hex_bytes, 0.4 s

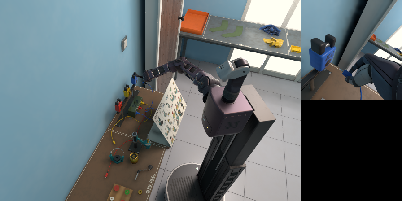R -24 1201 1265, -23 97 8, 32 0 95, 2, tips 13 30 104, 13 50 105, 6 38 53, -8 36 47, -18 35 43. Base. Camera 1373, 1 74 67, 100 -2 0

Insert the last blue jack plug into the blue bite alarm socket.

88F8038218167C67CBFF5800800800800800800800800800800800800800800800800800800
